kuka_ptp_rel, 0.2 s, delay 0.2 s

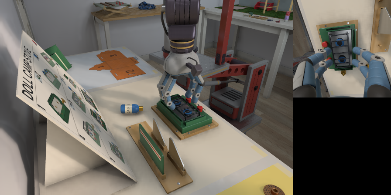R joints -49 26 117 2 37 60, 619 363 67, -2 1 -100, 97 -22 -3, 53, tips 18 -34 147, 18 35 147, -18 34 147, -18 -34 147. Torso joints 329. Base. Camera 985 760 393, -46 -73 -51, -84 55 -4

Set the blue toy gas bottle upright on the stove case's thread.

PTP_REL {A1 6.16, A2 1.46, A3 -1.59, A4 6.45, A5 3.84, A6 10.75}
GRIP(43.9)
SET_thumb({thumb_x 0.0, thumb_y 0.1, thumb_z -0.2})
SET_index({index_x 0.0, index_y 1.2, index_z -0.3})
SET_middle({middle_x 0.0, middle_y 0.4, middle_z -0.2})
SET_ring({ring_x 0.0, ring_y 0.0, ring_z 0.2})
